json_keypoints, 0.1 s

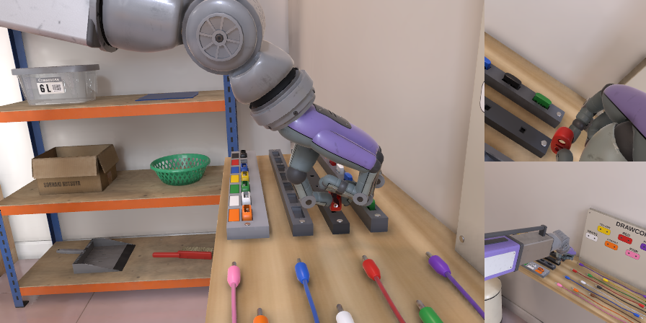R 749 166 36, -3 13 -99, 97 22 0, 0, tips 18 37 103, 19 60 104, 7 33 77, -8 30 70, -17 31 62. Base. Camera 740 -242 212, -22 94 -28, 98 21 -5
{"arm": {"points": [753.1, 150.1, 154.9, 739.2, 163.7, 36.1, 758.7, 168.2, 36.0], "thumb": [17.5, 36.6, 103.2], "index": [18.6, 59.7, 104.3], "middle": [7.0, 33.2, 77.1], "ring": [-8.4, 29.6, 69.7], "little": [-17.4, 30.7, 61.8]}, "base": [0.0, 0.0, 0.000]}

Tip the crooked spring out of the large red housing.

{"arm": {"points": [761.3, 125.1, 149.1, 743.5, 157.0, 34.4, 763.5, 161.6, 34.4], "thumb": [17.6, 37.5, 102.4], "index": [18.7, 57.3, 103.1], "middle": [7.0, 33.0, 76.9], "ring": [-8.8, 29.5, 67.9], "little": [-16.7, 30.8, 62.8]}, "base": [0.1, 0.0, 0.000]}
